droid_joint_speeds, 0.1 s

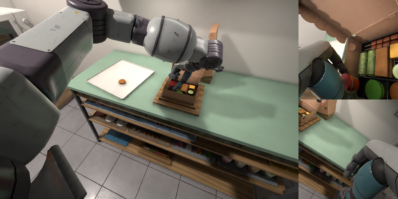R joints 149 81 -97 141 -96 70 -138, 522 -249 294, 1 0 -100, 93 38 1, 22, tips 21 36 153, 30 80 154, 6 79 154. L joints 130 47 -111 100 66 -110 103, 713 362 103, -38 21 -90, -49 -87 0, 20, tips 22 -30 153, 23 -83 154, 9 -56 80. Torso joints 368. Base. Head 44 44. Camera 216 57 541, 52 50 -69, 69 -72 0

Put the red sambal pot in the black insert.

[0.05, 0.00, 0.05, 0.00, 0.06, 0.04, 0.00, 0.81, 0.000, 0.000, 0.000, 0.000, 0.000, 0.000, 0.000, 0.000, 0.000, 0.11, -0.04, -0.25, 0.01, 0.07, 0.18, 0.10, 0.96, 0.000, 0.000, 0.000, 0.000, 0.000, 0.000, 0.000, 0.000, 0.000, -0.024, 0.000, 0.000, 0.00, 0.00, 0.00]
